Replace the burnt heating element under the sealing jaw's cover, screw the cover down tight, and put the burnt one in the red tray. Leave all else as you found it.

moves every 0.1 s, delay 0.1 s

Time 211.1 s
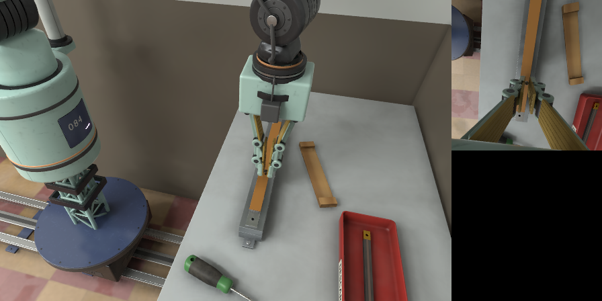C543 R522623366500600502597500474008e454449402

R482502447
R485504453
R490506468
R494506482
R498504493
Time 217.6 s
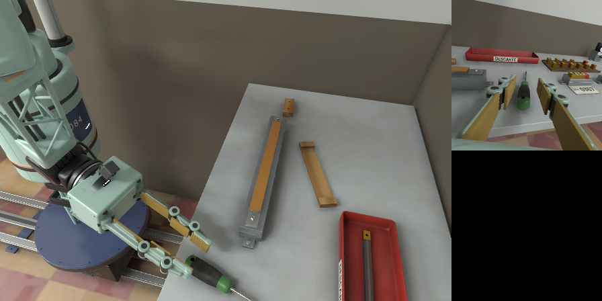C543 R485632324584526451450499413051e436499332

hold
R502504500499499497500
R504509498497499495500
R506515496496500492500
R506518497494500490500
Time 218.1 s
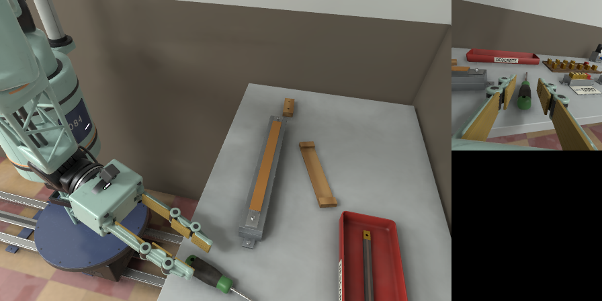C543 R486634323585521452451500413051e438509328

R506519497495500491500
R505517498496500493500
R504512499
R502509498
R501503499
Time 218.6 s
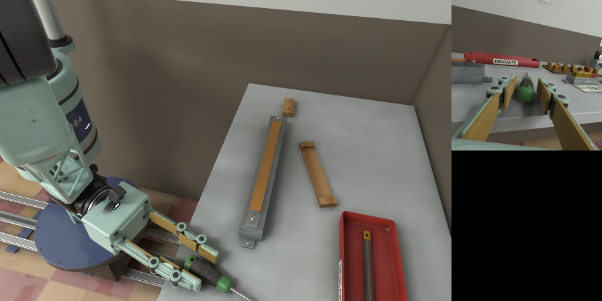C543 R489642322587508451451500413051e442527324

hold
hold
hold
R500501500500500500460
R500500500500500500460
R500500500500500500460
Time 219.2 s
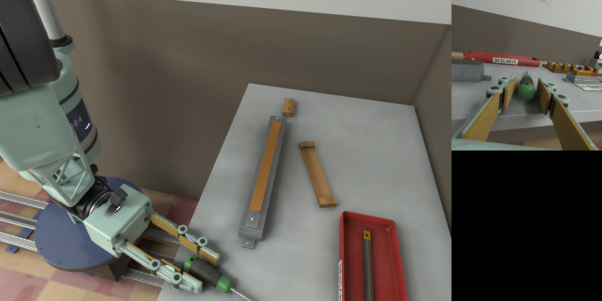C543 R489643322587508451451500413051e442528324

R500500500500500500460
R500500500500500500464
hold
hold
hold
hold
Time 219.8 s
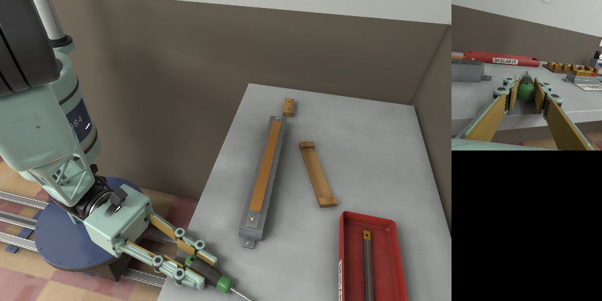C543 R489643322587508451451500413033e442528324

hold
R500494500
R500485500
R500471500500500501500
R501461500499500503500
R502461502496499508500
R502465503492498512500
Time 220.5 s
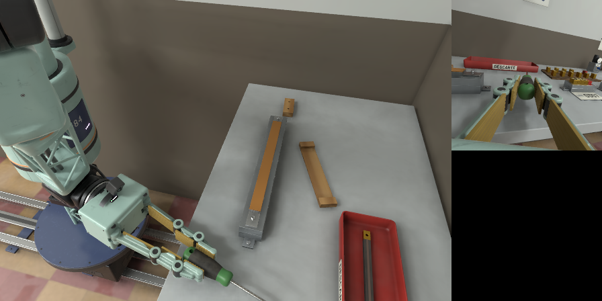C543 R489633322586510451451498413033e440515327

R502470503490496516500
R502474503489495518500
R503477504488494520500
R504478504487493521500
R505477503486492522500
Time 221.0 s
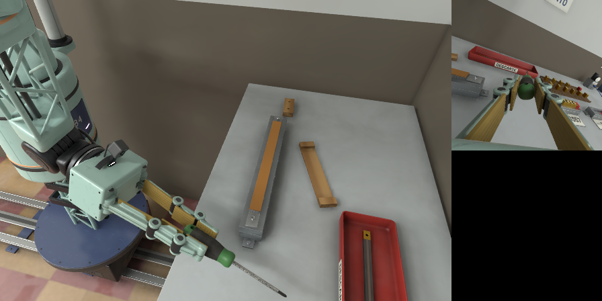C543 R490618324585524453461470413033e434482341

R505478504485490523500
R506478504484489523500
R506478503484487524500
R507476503482484526500
R507476504480481528500
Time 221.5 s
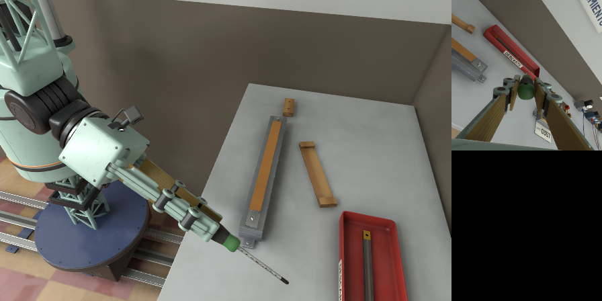C543 R494606326579546460501434425033e421446368

R508475504477475529500
R509475503474469531500
R509477502471464531500
R508481502470461529500
R506486502469459525500
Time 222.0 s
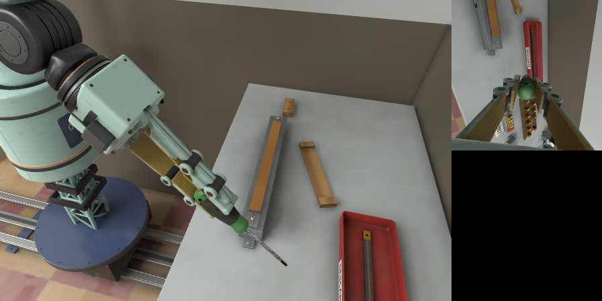C543 R498594327568567471561426472033e410429388

R504489503470457522500
R503491505470456518500
R502493505470454517500
R502494506471453515500
R501495507472453515500
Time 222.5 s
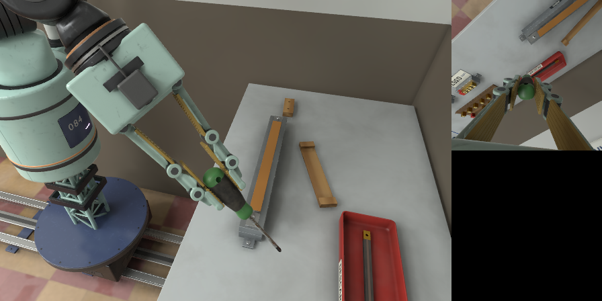C543 R500588329559578479569465563033e407424396

R501496507472452514500
R501496508473451514500
R502497509474451513500
R502497510475450513500
R503497511475450513500
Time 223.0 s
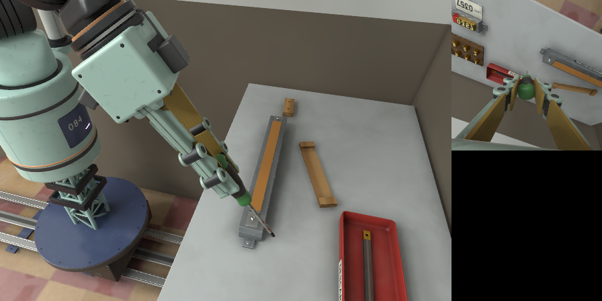C543 R501586334552585489484522596033e407423399

R504497512476450513500
R506498512477449513500
R506498511479448514500
R509497512482448514500
R511497512484448515500
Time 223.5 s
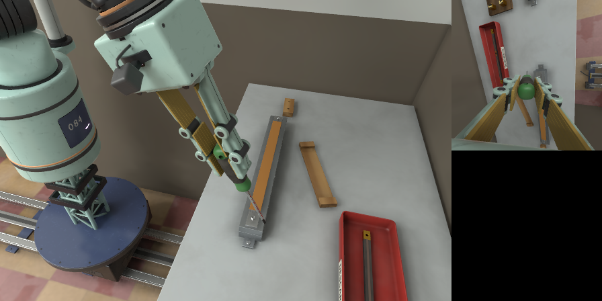C543 R503585339540591494416539538033e410423402

R516498512488447517500
R521499512491447520500
R522502511494453520500
R520507511497462517500
R514509508499476511500
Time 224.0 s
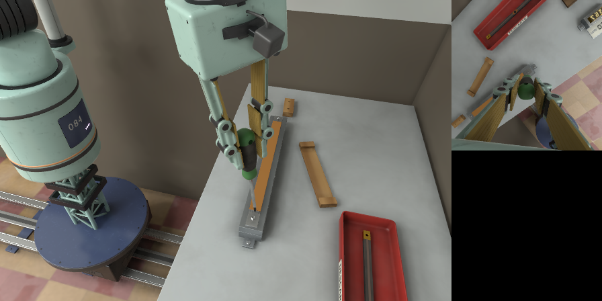C543 R511584345511599500416510446033e426430402

R507509504500488505500
R502505502
hold
hold
R500500500500500500500
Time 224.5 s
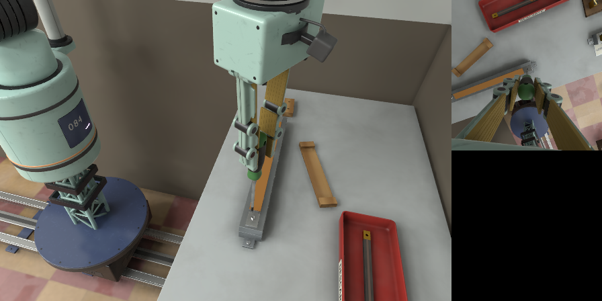C543 R515587347501600500431501428033e434435402

hold
R501502499
R501506498
R502509498
R502511498
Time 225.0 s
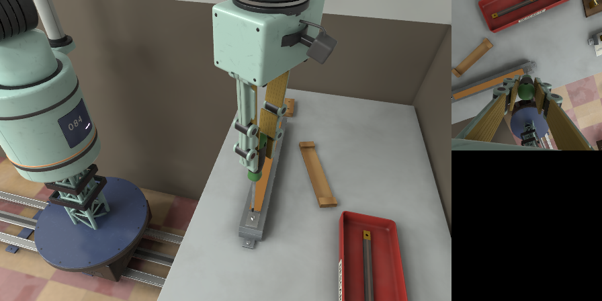C543 R515588347500600500431501428033e435436401

R501510499499503500500
R501509499499508500500
R500505500500513500500
R500505500500516500500
R500504500500513500500
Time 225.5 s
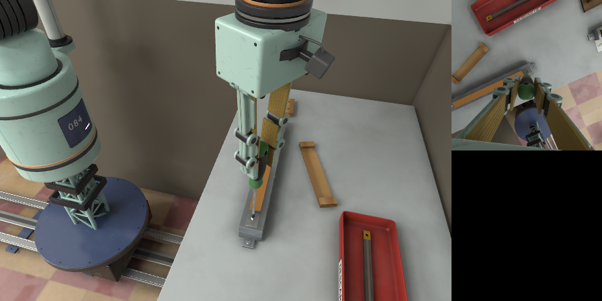C543 R516592346500600500424500435033e437438400

hold
R500504500
hold
hold
R500504500500503500500
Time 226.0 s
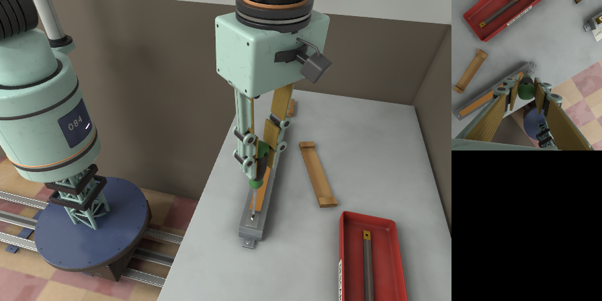C543 R516592346500600500417500444033e437438400

R500504500500508500500
R500503500500520500500
R499503500500532500500
R499504500500540500500
R499504500500542500500
